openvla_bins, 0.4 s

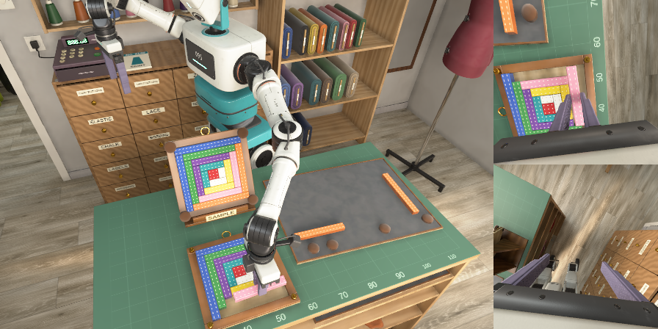R -469 -303 1215, 0 74 67, -59 -54 60, 128. L 37 341 922, 1 73 68, 35 64 -69, 23. Base. Camera 939, 0 -74 -68

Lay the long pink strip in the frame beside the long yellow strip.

129 128 128 128 128 128 255 130 128 128 128 128 128 0 128 128 122
